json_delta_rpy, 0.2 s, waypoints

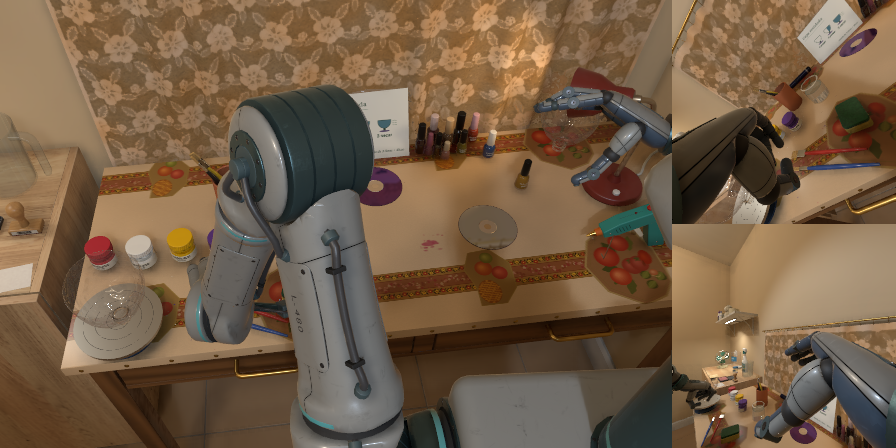R 510 -107 1118, -9 86 -50, 70 41 58, 93, tips 15 -10 122, 21 103 119, 4 105 123, -13 105 119, -28 101 98. L 429 398 883, 15 15 -98, -97 -16 -18, 5, tips 18 -31 104, 18 -64 105, 6 -37 87, -8 -31 78, -18 -32 71. Camera -84 227 1654, 65 -1 -76, -4 -100 -2

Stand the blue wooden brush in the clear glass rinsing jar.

{"right": {"position": {"x": -0.1, "y": 0.0, "z": 0.1}}, "left": {"position": {"x": 3.2, "y": -9.6, "z": -24.0}, "rotation": {"roll": 2.5, "pitch": 2.9, "yaw": -7.9}, "thumb": {"thumb_x": -0.1, "thumb_y": 0.2, "thumb_z": 0.1}, "index": {"index_x": 0.3, "index_y": -1.0, "index_z": -0.3}, "middle": {"middle_x": -0.1, "middle_y": -0.3, "middle_z": -0.2}, "ring": {"ring_x": 0.0, "ring_y": 0.2, "ring_z": -0.6}, "little": {"little_x": 0.9, "little_y": 0.5, "little_z": 0.0}}}
